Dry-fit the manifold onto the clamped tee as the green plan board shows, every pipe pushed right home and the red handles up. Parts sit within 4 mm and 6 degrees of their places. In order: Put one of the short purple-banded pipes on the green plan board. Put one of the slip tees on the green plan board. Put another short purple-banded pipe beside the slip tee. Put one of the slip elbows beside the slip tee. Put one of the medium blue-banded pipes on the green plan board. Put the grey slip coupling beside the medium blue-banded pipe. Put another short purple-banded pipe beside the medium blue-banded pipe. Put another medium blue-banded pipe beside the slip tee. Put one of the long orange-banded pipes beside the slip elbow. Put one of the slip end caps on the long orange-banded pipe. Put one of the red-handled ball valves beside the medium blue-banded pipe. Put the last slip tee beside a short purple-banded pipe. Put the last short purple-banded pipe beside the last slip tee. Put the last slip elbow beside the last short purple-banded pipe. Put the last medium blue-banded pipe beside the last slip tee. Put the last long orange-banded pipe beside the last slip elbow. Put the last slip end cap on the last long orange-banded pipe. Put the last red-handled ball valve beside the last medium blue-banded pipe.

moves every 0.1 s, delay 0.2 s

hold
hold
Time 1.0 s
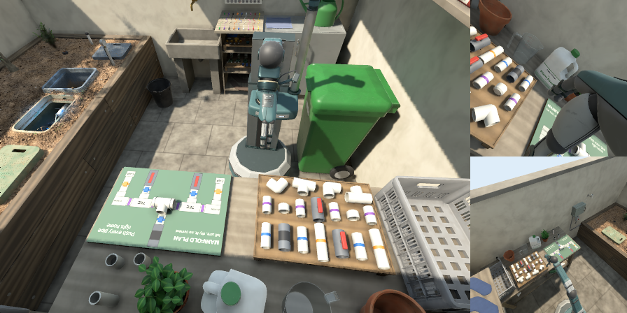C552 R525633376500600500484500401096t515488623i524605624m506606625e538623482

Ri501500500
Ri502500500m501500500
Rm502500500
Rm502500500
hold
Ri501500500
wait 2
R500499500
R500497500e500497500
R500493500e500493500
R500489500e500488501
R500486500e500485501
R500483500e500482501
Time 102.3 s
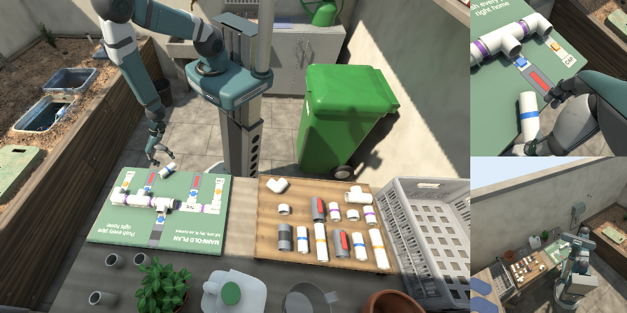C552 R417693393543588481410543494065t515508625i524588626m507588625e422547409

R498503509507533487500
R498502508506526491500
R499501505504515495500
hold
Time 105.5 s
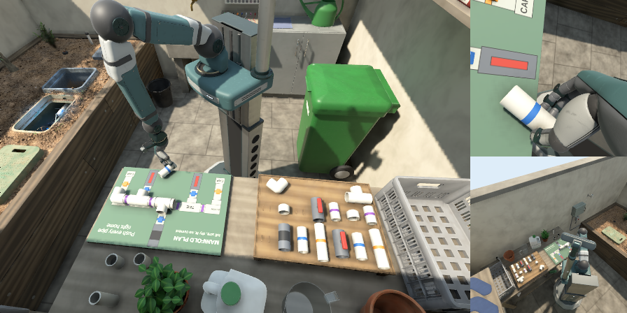C552 R421703392545580460441560553027t515524624i524566625m505566625e420556404

R498478463500466500500
R498482459500459500500
R498485459500456500500
R499488461500456500500
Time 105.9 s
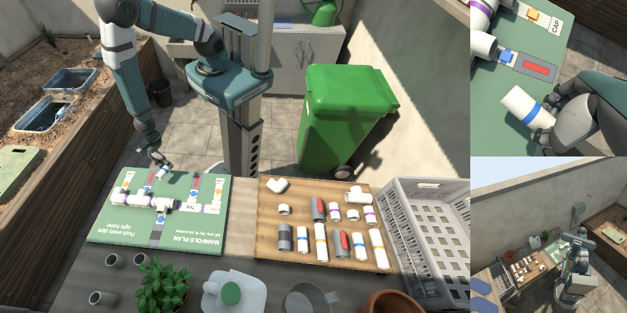C552 R421693383555580475428560534027t516524624i524566625m505566625e427548404

R500490464500456500500
R501491466500457500500
R501491466500457500500
R502492467499456500500
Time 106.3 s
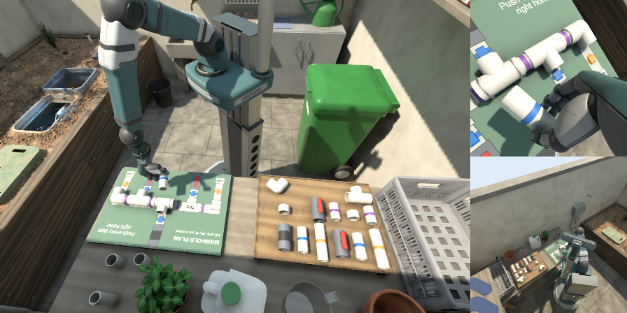C552 R421688368559580512422560484027t516524624i524566625m505566625e432548399

R502492469499456500500
R503492470500456500500
R503492470500457500500
R503492470500456500500
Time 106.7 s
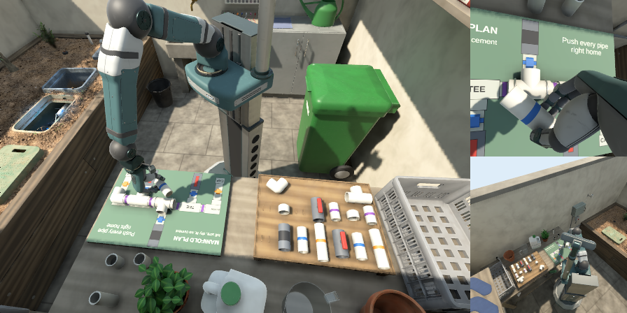C552 R421684355540580545447560441027t516524624i524566625m505566625e437551394

R504492472500456500500
R504492472499456500500
R504492472499456500500
R504493472500457500500
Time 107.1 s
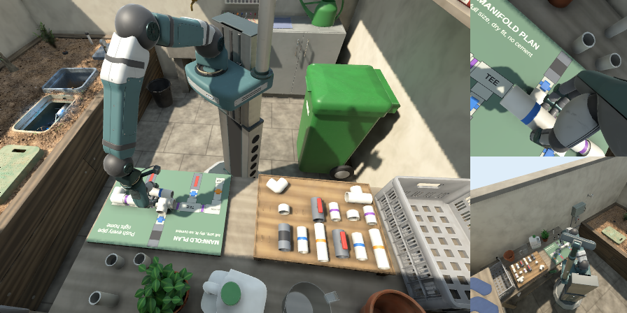C552 R421681343506580560492561421027t516524624i524566625m505566625e441556389

R504496471500456500500
R503500470500456500500
R502506470500456500500
R502514471500457500500
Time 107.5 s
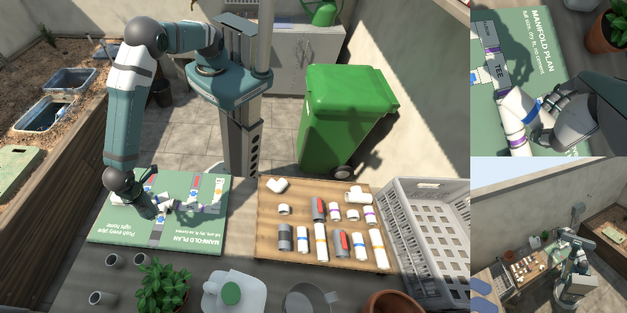C552 R422678331469580552541560431027t516524624i524566625m505566625e446561385

R502526478499458500500
R501535486499461500500
R501538493500470500500
R500535498500482500500
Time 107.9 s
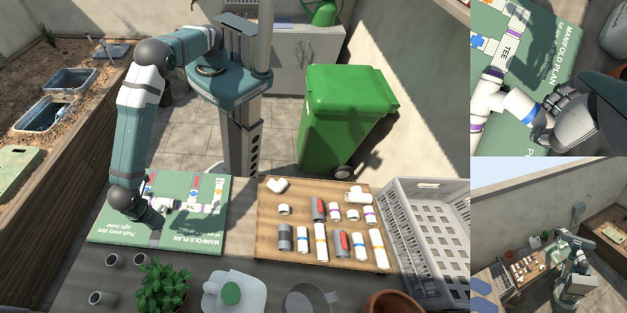C552 R422684319445580524573560468027t516524624i524566625m505566625e449572380

R500529500499491500500t502532488m500484493
R500521501
R500511501
hold
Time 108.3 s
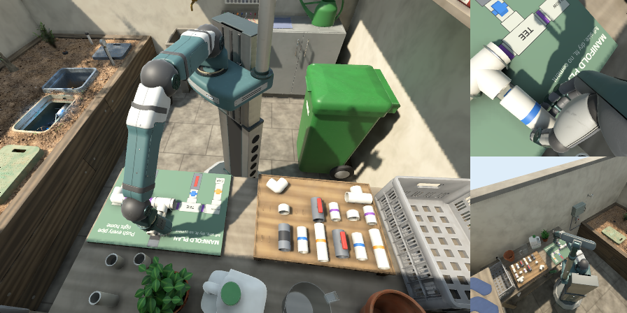C552 R422699316440580506579560492027t515524624i524566625m506566625e449583377

hold
hold
hold
R500503503500501500500
R500507506
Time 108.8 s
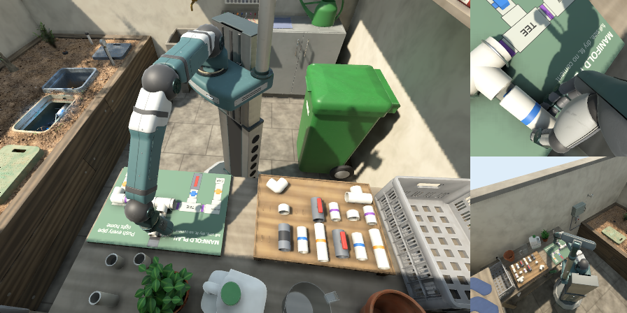C552 R422702316440580506579560492027t515524624i524566625m506566625e449585377

R500506507
R500503506
R500500505
R500500504
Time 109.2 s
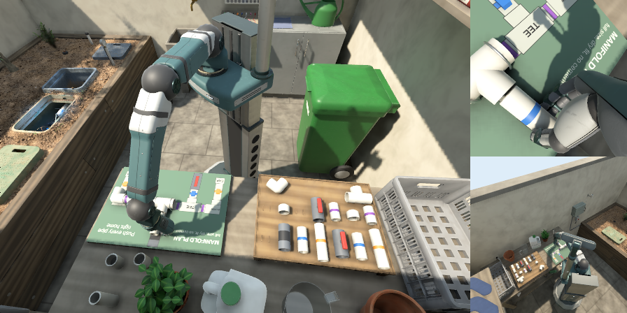C552 R422704318440580506579560491027t515524624i524565625m506566625e449585377

R500500503
R501500502
hold
R501501501
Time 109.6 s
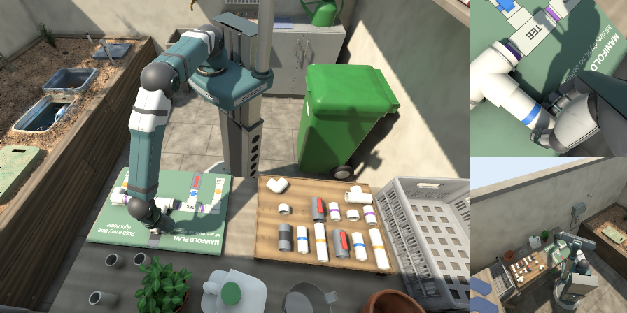C552 R422704320440580506579560491027t515524624i524565625m506566625e449584377

R500502501
R499503502
R498502502
R498501502
R498501503
R499500503
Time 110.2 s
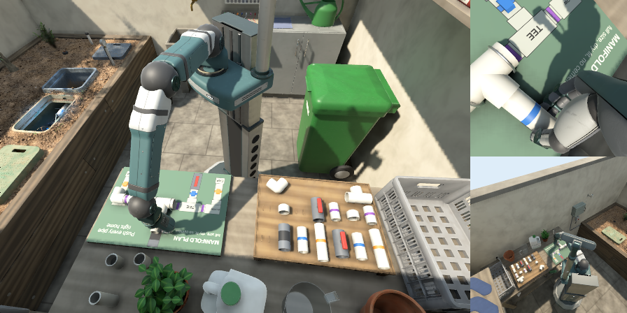C552 R422704320440580506579560491027t515523624i524565625m506565625e449583377

hold
R501501502
hold
hold
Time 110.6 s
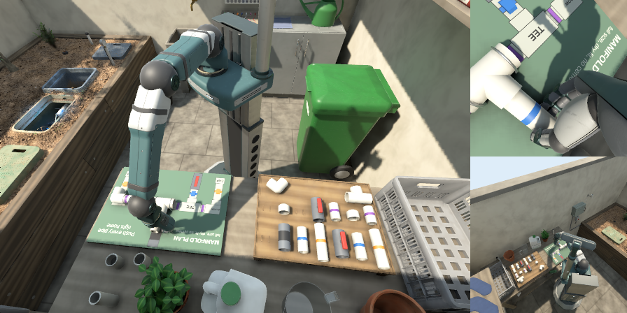C552 R422704321440580506579560491027t515524624i524565625m506565625e448583377

R500501501501500500500
hold
hold
R500501504
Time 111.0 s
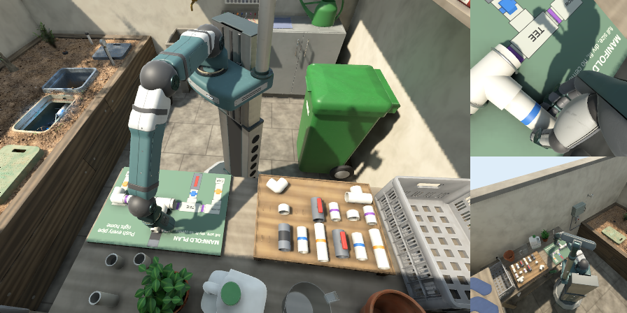C552 R422704321440580506579560491027t515523624i524565625m506565625e448583377

R501500507
R501500509
R501500509
R501501507
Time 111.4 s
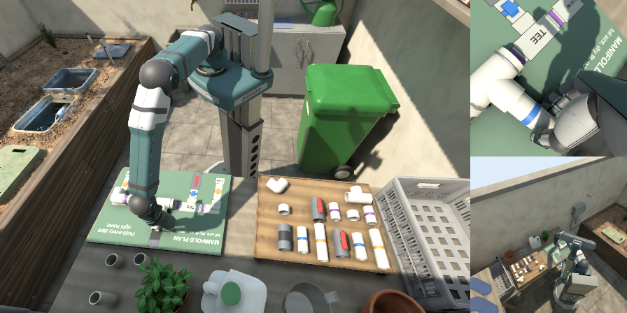C552 R422704323440580507579560491027t515523624i524565625m506565625e448582377

R501501504
R500500503
hold
hold
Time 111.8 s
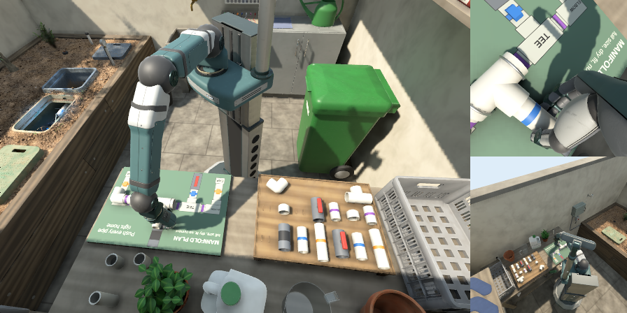C552 R422704324440580506579560491027t514523624i524565625m506565625e448580378

R500501502t503525493i498487496m500488496
R500501501t501509498i499496499m500496499
R500500501t500499500i500501500m500501500
R500499501t500497500i500503500m500503500
R501498501t500496500i500505500m500506500
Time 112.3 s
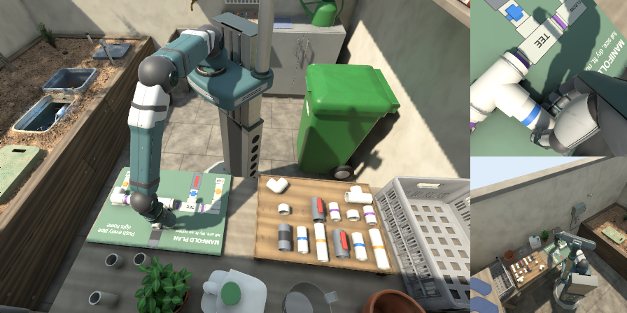C552 R422704324440580506579560491028t514522624i523566625m506565625e448580378

R502497500t501496500i500508500m500509500
R504494499t501498500m501510500
R505491499t501500500i501504500m501506500
R506487497m500501500
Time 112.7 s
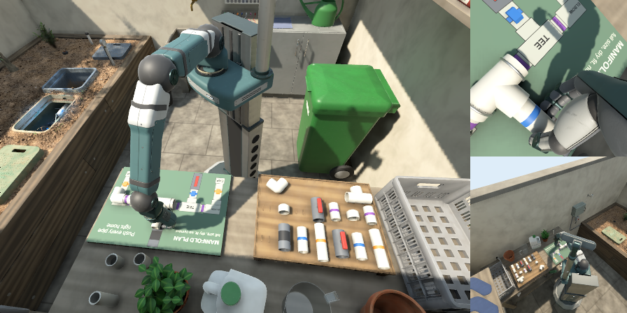C552 R423703325440580507579560491039t515518624i523572625m506572625e448579378

R505484495t500501500
R503482492t500501500m500498500
R502483491
R500489493
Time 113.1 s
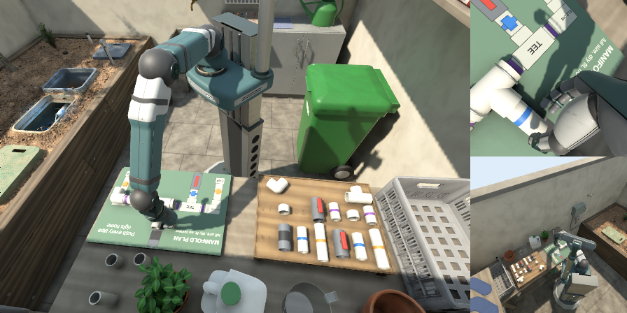C552 R425697323440580507579560492041t515519624i524575625m506575625e450575378

R500496497
hold
hold
R511498499500505500500t500497500i500503500m500503500
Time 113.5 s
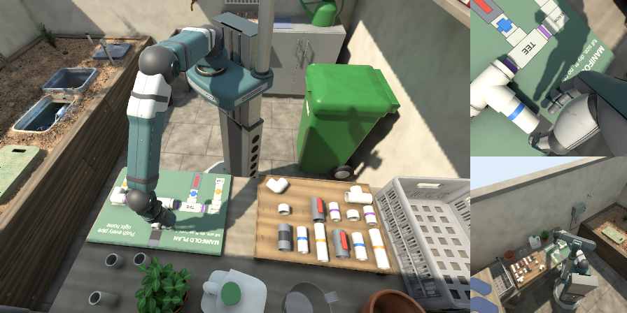C552 R425693321440580507579560492040t515519624i524575625m506574625e451574378

R523496497500511500500
R538494494500521500500
R549492493500530500500
R554491492500538500500
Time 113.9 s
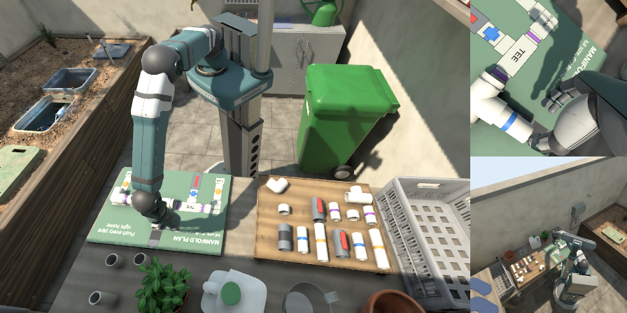C552 R432692320441580513578560483045t515517624i524577625m507577625e453573378

R553491492500543500500
R549492492500545500500
R546492493500545500500
R544492494500545500500
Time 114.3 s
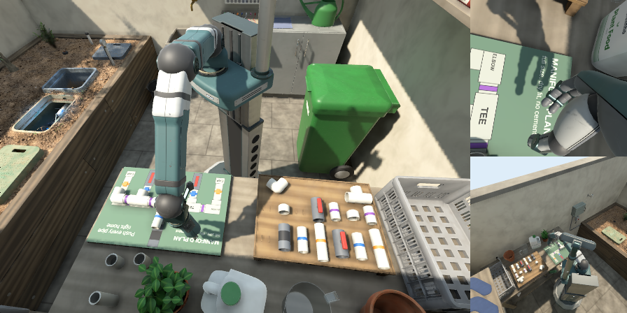C552 R454689318457580542557560444046t515516624i524577625m507577625e463572376

R542492494499545500500
R540493495499545500500
R540493496500545500500
R540493497500545500500
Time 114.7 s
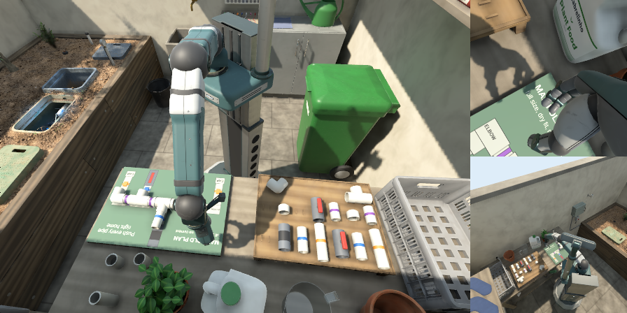C552 R474686316491580559512560421046t515516624i524577625m507577625e471571376

R541493497500545500500
R541493498500545500500
R542493499500545500500
R545492498500545500500
